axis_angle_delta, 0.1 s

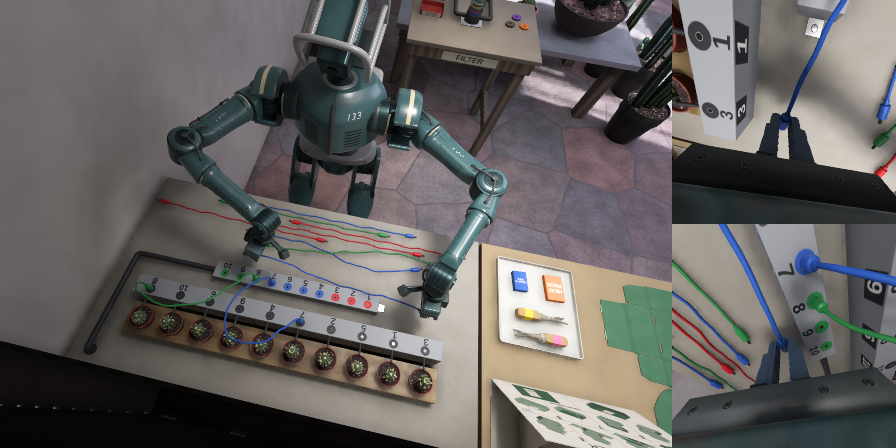R 474 -169 893, 5 -27 -96, 97 -20 10, 13. L 553 374 894, 13 8 -99, -99 6 -13, 13. Base. Camera 897 107 1919, -49 -4 -87, -18 98 6

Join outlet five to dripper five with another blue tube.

right position: 1.0 0.3 1.8; rotation: 0.94 -0.26 -0.21 9.7; gripper: 0.0
left position: 0.2 -0.4 1.8; rotation: -0.97 -0.02 0.25 9.9; gripper: 0.0
base: 0.0 0.0 0.0
